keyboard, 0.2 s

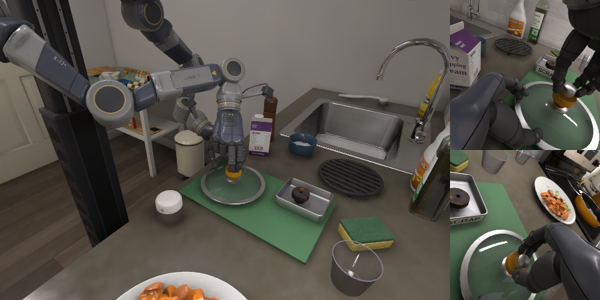R 30 375 558, -1 100 0, 1 0 -100, 28, tips 16 26 124, 24 68 126, 7 68 126, -10 43 56, -22 41 51. L 14 424 630, 16 61 -78, -99 9 -13, 60, tips 19 -11 125, 24 -85 126, 9 -86 124, -9 -40 65, -21 -39 59. Base. Camera 461, 1 52 86, 100 -2 0

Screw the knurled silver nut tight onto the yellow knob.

R> q17 z4 ring 0 -2 4 little 0 -1 2 L> z2
